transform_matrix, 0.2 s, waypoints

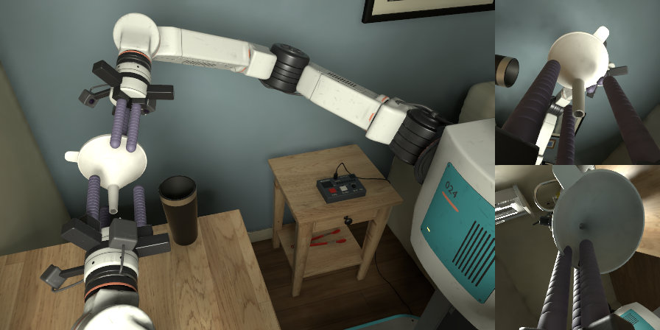R 712 -212 362, 22 89 -40, 45 -45 -77, 14. L 736 -139 320, -1 -100 3, 49 2 87, 63. Camera 639 335 740, -20 -75 -64, -97 26 0
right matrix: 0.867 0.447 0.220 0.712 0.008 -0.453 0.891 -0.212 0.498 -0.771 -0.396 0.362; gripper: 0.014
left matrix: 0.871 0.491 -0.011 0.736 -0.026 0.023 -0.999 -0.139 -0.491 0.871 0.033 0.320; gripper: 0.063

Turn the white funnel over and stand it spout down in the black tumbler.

right matrix: 0.867 0.447 0.220 0.712 0.008 -0.453 0.891 -0.215 0.498 -0.771 -0.397 0.362; gripper: 0.000
left matrix: 0.871 0.491 -0.011 0.736 -0.026 0.023 -0.999 -0.134 -0.491 0.871 0.033 0.320; gripper: 0.070
